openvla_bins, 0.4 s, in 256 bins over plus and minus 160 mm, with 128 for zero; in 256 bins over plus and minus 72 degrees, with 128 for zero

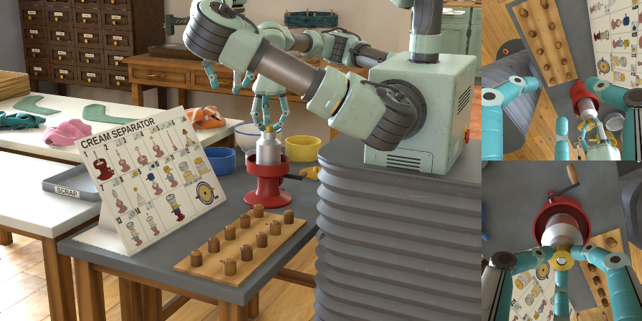R 78 -99 1747, 0 95 32, 15 31 -94, 25, tips 0 -20 145, 18 10 145, -18 10 145. L -19 -178 1464, 1 95 32, -95 -9 28, 67, tips 0 42 146, 36 -21 146, -36 -21 147. Base. Camera 675, 0 -95 -32

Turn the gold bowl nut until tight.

128 128 128 128 140 132 18 128 128 128 128 128 128 128 128 128 128 128 128 128 128 128 121 128 128 128 128 128 128 128 128 128 128 128 128
